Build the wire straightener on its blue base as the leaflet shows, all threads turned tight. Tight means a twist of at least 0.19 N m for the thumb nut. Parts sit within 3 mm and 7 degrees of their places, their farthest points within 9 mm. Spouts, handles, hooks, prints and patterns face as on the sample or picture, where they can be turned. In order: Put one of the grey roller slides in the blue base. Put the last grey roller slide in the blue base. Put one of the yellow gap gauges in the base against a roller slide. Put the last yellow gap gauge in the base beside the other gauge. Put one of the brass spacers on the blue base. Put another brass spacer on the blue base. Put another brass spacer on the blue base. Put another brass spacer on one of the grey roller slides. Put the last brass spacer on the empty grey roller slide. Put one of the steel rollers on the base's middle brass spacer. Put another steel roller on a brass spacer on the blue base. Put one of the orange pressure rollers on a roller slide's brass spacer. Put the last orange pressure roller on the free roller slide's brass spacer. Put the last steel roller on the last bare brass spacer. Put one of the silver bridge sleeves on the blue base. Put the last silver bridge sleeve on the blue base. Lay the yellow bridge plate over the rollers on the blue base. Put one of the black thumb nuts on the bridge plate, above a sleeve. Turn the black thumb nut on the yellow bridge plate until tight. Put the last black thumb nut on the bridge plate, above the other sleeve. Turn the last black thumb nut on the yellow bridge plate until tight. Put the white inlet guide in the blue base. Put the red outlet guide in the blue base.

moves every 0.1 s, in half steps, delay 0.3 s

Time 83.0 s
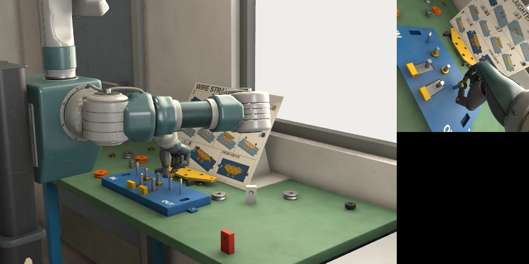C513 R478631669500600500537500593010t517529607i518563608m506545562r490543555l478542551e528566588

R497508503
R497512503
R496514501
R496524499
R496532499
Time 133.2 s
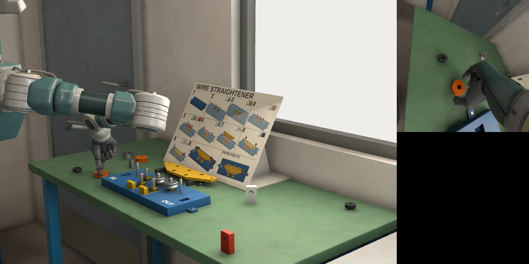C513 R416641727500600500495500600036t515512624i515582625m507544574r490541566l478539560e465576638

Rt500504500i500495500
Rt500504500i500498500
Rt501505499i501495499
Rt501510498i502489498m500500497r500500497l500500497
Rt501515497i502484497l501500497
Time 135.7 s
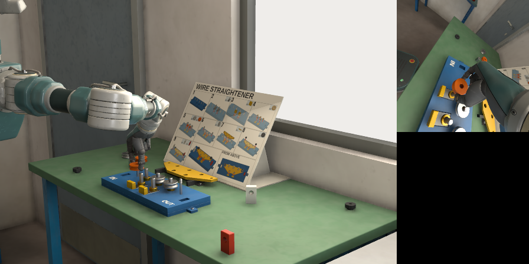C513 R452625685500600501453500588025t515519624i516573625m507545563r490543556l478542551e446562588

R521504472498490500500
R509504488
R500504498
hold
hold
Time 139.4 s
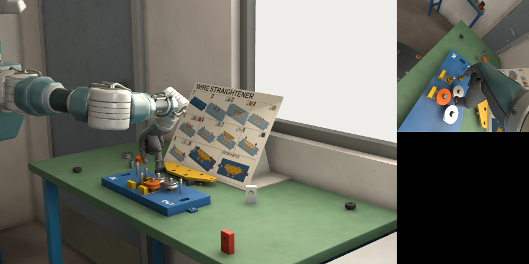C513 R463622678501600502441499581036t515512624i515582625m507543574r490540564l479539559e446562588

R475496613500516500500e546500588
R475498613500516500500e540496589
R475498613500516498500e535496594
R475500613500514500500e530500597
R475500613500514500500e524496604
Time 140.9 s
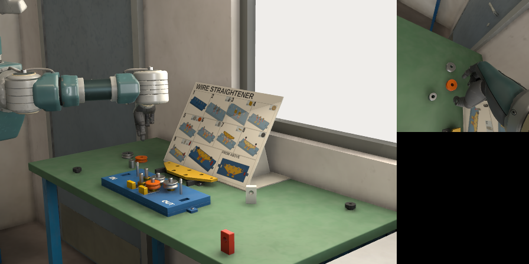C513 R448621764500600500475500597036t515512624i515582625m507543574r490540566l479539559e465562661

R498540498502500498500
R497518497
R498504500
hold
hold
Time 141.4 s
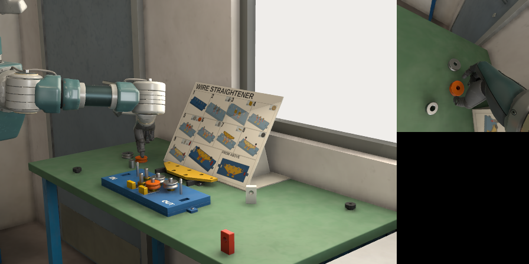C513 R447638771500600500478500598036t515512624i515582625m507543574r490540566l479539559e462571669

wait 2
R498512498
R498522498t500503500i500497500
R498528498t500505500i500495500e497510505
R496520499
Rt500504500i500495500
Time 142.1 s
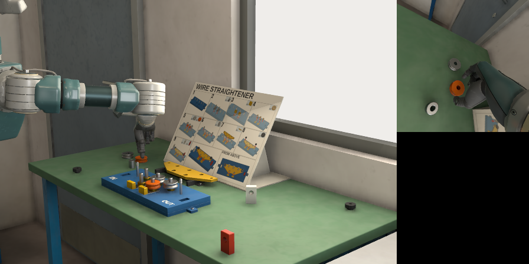C513 R447640771500600500478500598036t515512624i515582625m507543574r490540566l479539559e462572669

Rt500504500i500495500
Ri500495500
R498500500t500499500i499500500
Rt500505499i500495499r500500499
Rt501511498i501489498m500500497r500500497l500500498
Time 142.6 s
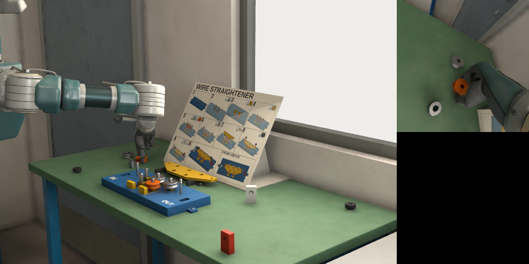C513 R447644771500600500478500598028t515517624i515576625m507543574r490540566l479539559e462573669

Rt501516497i502484497l501500497
Rm500500497r500500497
Rt501516498i502484497m500500497r500500497l501501497
R498490500m500500497r500500497
R498476500t501516497m500500497r500500497l500500498
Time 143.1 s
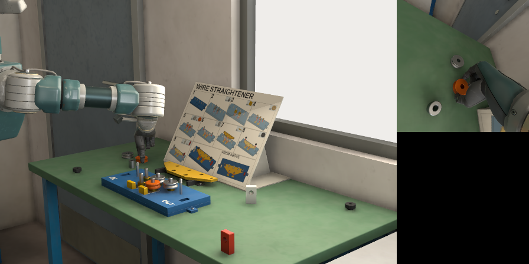C513 R447644771500600500478500598024t515519624i515573625m507544571r490540564l479539558e462573669

R498452489m500500497r500501497l500500498
R499428469
R503424439m500500497r500501498l500501498
R507438413500502500500e521462415
R506462397
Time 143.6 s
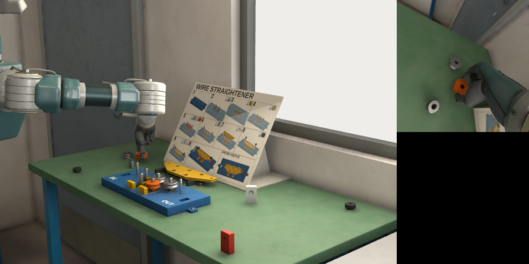C513 R447638770500600500478500598024t515520624i515573625m507544566r490540559l479540554e462571668

R506474389498504500500m500501498r500501499l500501499
R507484387
R509484387500502500500
R509486387500502500500r500501499
R507486387
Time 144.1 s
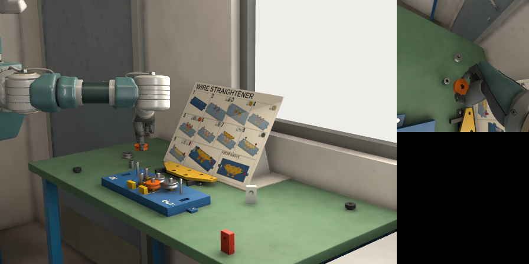C513 R449627749500600501480500598024t515520624i515573625m507544564r490541557l478541552e466563646

R507488387498504500500
R509490387
R509494387
R507496387500502502500
R506498389500504502500
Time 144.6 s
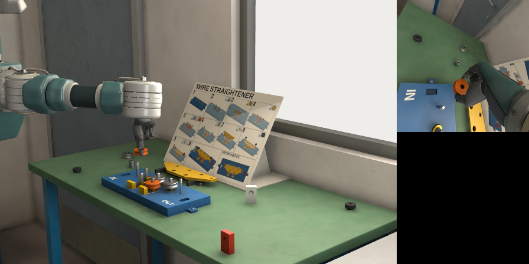C513 R451623718501600501483499599024t515520624i515573625m507545563r490542556l478541551e462562616

R508502389
R506510407498502500500
R504518435
R499520467e475504476
R499516487e488506491
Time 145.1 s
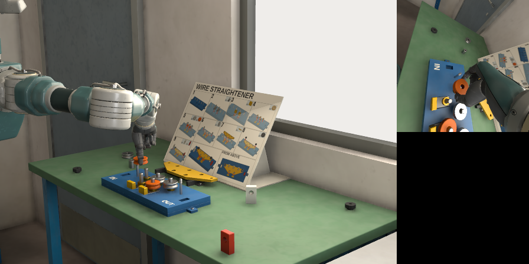C513 R454623689500600501485499599024t515520624i515573625m507545563r490542556l478541551e447562588

hold
hold
R498500502
hold
hold
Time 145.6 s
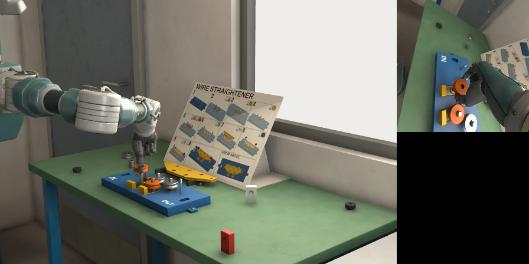C513 R454626683500600500485500599024t515520624i515573625m507545563r490542556l478541551e440563582

hold
R497502497502502498500
R497506497507502497500
R497510497
R496514499
R498518500500500498500
R498524502
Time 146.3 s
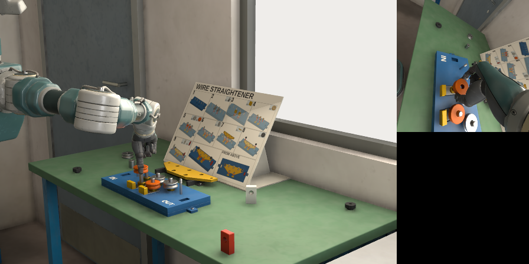C513 R454627682501600502486498599024t515520624i515573625m507545563r490542556l478541551e439562581

R496526501
R496526499
R496518499
R498510500t501511498i501488498
R498504500t500504499i500496499
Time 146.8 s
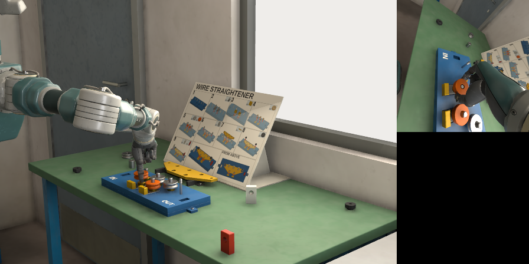C513 R454632682502600503486497599024t515520624i515573625m507545563r490542556l478541551e440562581

R496502499t500499500i500501500
R496502501t500499500
Rt500498500i500501500
Rt500498500i500502500
Rt500494500i500506500m500500502r500499501l500499501
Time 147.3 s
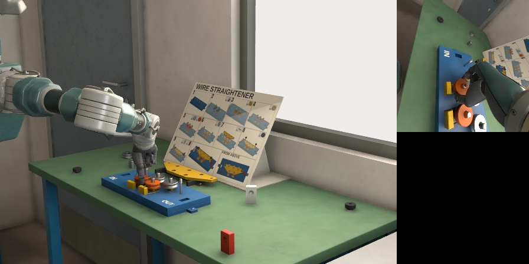C513 R454635682502600503486497599026t514519624i515575625m507545563r490542556l478541551e441563582

Rm500499506r500497503l500499504
Rt501497500r500499506l500499503
R498496500m500500506r500499505l501499506
R498484502t501499500i500501500m500500506
R497466505t500499500r500500502l501499504
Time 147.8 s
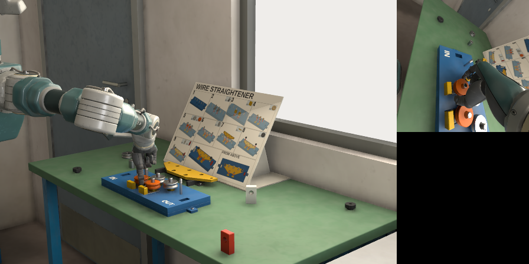C513 R454635682502600503486497599034t514513624i515580626m507544565r490541557l478541553e441563582

R492444527r500500502
R486428552500498500500m499500501r500500502
R480432582r500500502
R476450599498498500500m500500501e566496580
R473470611498498500500
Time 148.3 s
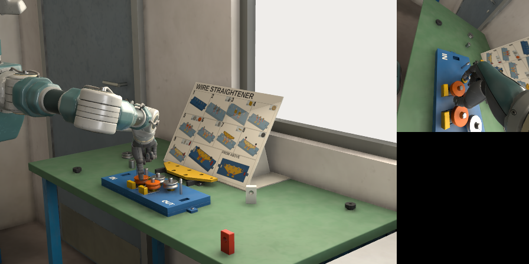C513 R454629684502600503487497599036t515512624i515582626m507544573r490540564l479539559e441562582

R472484615
R471494614500496502500
R471496614
R472498615500498500500
R472500615500498498500
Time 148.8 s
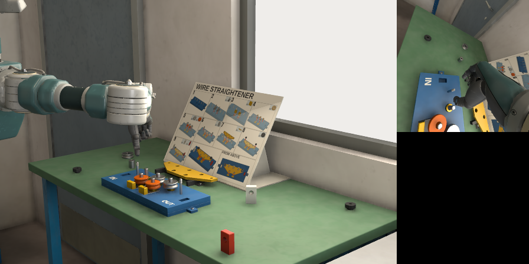C513 R449618708502600502485498599036t515512624i515582626m506544574r490540565l479539559e456562603

R471500614500498500500
R471500614500498500500
R472498615500498500500
R472500615500496500500
R471502614
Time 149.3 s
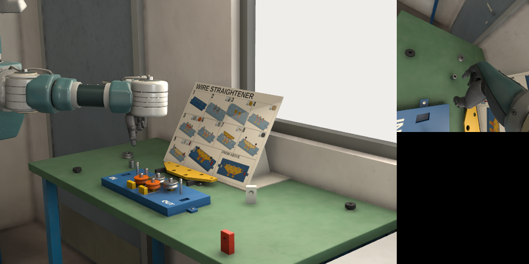C513 R443618738501600501482499598036t515512624i515582626m506544574r490540565l479539559e466564634

R471506614500498500500
R473514613500498498500e470464616
R474528607e463468611
R481552586502498498500e463506584
R485580556e471550557
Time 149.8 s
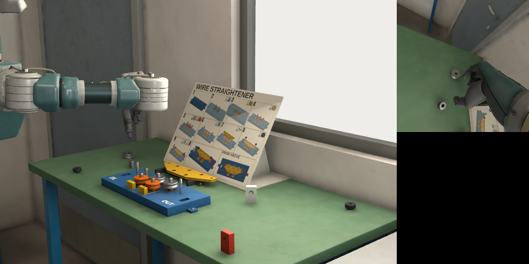C513 R436619767500600500480500598036t515512624i515582626m506544574r490540565l479539559e464567664

R494584525e481548531
R497574505
R498540500
R498522498
hold
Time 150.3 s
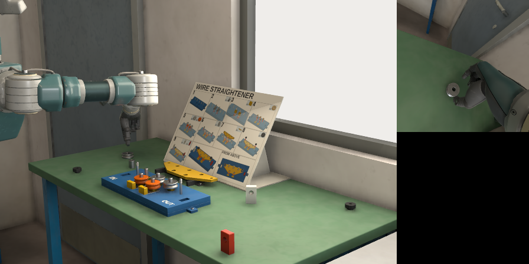C513 R432633786500600500478500598036t515512624i515582626m506544574r490540565l479539559e456569684

hold
R496500499
hold
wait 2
R498512500
R498522498t500503500i500497500
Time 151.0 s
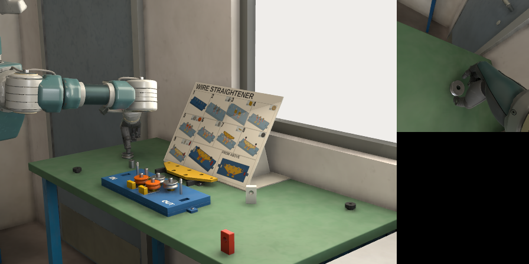C513 R432639786500600500478500598036t515512624i515582626m506544574r490540565l479539559e455572684

R498526498t500505500i500495500
R498520500t500505500i500495500
Rt500504500i500495500
R498504500t500504500i500495500
Rt500504500i500494500
Rt500504500i500499500
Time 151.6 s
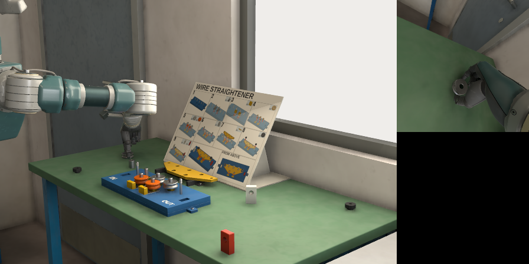C513 R432644786500600500478500598030t515516624i515578626m506544574r490540565l479539559e455575684

Rt500502500i500495499
Rt500509499i501488498m500500498r500500498l500500498
Rt501516497i502481496m500500497r500500497l500500497
Rt501518496i502481495m500500497l501500497
Rt501520495i502480495m500500497r500500497l501501497
R498492500m500500497r500500497
R498476500t501520496m500500497l500500498
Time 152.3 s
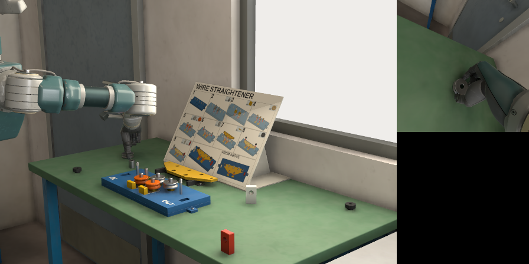C513 R433644786500600501478500598024t515519624i515573625m506544573r491540564l479539558e455575684

R500452492500496500500m500500497r499500497l500500498
R504428474500492500500e518464475
R511422449500484500500m500500497r500501498l500501498e529460453
R519436424500478500500
R523462405498472500500m500500497r500501498l500501498
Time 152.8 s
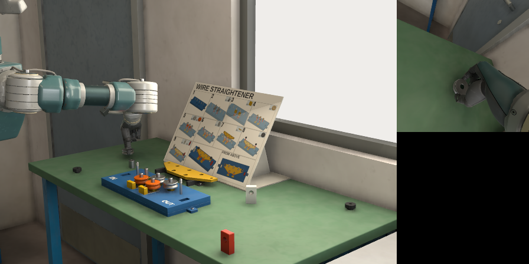C513 R433638785500600500477500597023t515519624i514572625m507544567r490540559l479540554e456573683

R527474395500468500500
R526484393500466500500
R526486391498466502500m500501499r499502499l500501499e518504410
R528486393498466502500e512504410
R528486393500466502500e507502411
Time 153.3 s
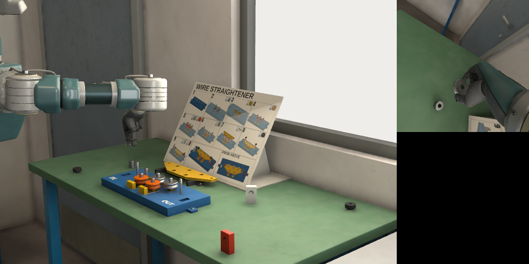C513 R439626764501600501456500590023t515519624i514572625m507544564r490541556l478541551e463567665

R528490392500466500500e503504413
R528490392498466500500e499498420
R528492393498466500500
R526492393498466502500
R526496391498466502500
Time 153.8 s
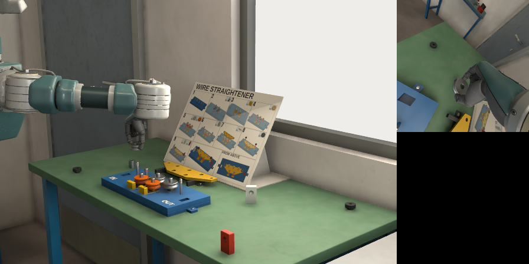C513 R445624739500600501435499576024t515519624i514572625m507545563r490543556l478542550e466568642

R528498392498466500500
R527500395500468500500
R526502403500468500500
R519508422498474502500
R511518451498484502500
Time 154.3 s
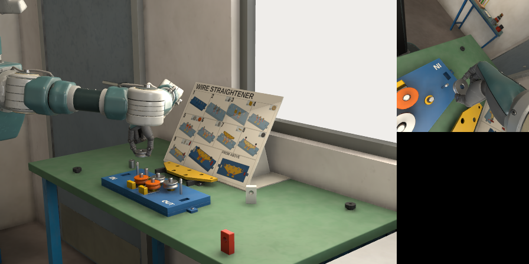C513 R453622710500600501414500551024t515519624i514572625m507545563r490543556l478542550e464568622

R505522477498492500500
R502514492
R498506498
hold
hold
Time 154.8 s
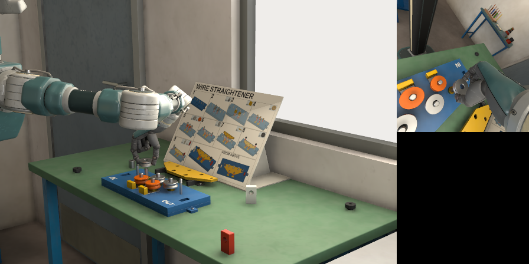C513 R457626696500600501407500537024t515519624i514572625m507545563r490543556l478542550e461568613

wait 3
R497500497498500500500
R495504497498502500500
R495508497498502500500
R496512499e502494502
R498518500e503498507
R498522502
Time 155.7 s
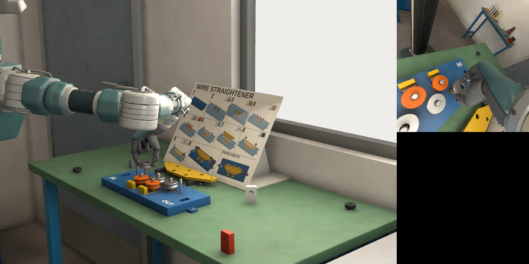C513 R457627695500600500407500537024t515519624i514572625m507545563r490543556l478542550e461568612

R496526499
R496524499
R496518499
R498512500t500515497i503486497
Rt500505499i501495499
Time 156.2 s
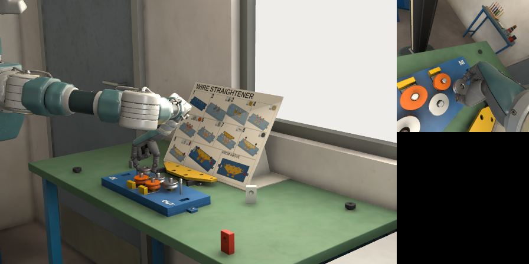C513 R457632695500600499407501538024t515519624i514572625m507545563r490543556l478542550e461569613

R496502501t501499500i500501500
R496500501t501499500i499501500
Rt500498500i499502500
Rt500498500i500502500
Rt500495500i500506500m500500502r500499502l500499501
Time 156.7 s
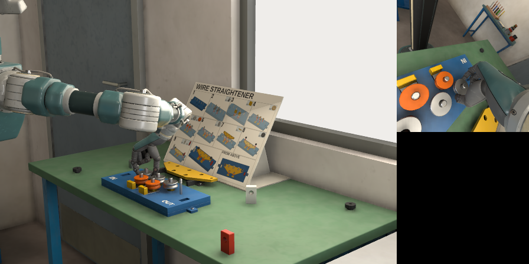C513 R457635695500600499407501538026t514518624i515573625m507545563r490543556l478542550e461570613

Ri501506500m500499506r501497503l501497503
Rr500500505l500499504
Rt501499500m500500506r500499504l500499503
R498494500m500500506r500500506l501499505
R498480500r500499505l501499504
R497460503r500500504l501500504
